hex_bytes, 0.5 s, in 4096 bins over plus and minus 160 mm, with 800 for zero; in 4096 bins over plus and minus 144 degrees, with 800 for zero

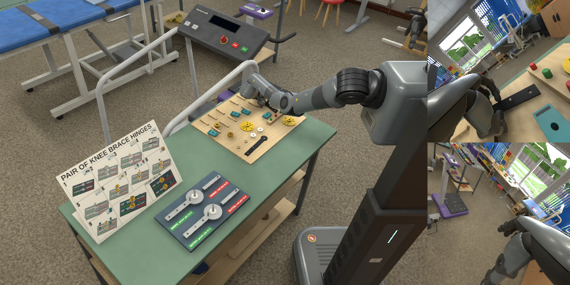R 821 667 1303, 1 100 0, 34 0 94, 96, tips 17 -13 122, 29 106 123, 6 107 125, -18 107 121. L 285 1124 1463, 19 96 21, -65 28 -70, 9, tips 18 -28 108, 25 -62 109, 6 -44 75, -13 -40 67. Base. Camera 1142, 0 70 72, 100 0 0

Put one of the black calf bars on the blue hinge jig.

800800800800800800000800800800800800800800800800800800800800800800800800800FFF81974A7AC7ED8AF7928008027D58008017D5800800800
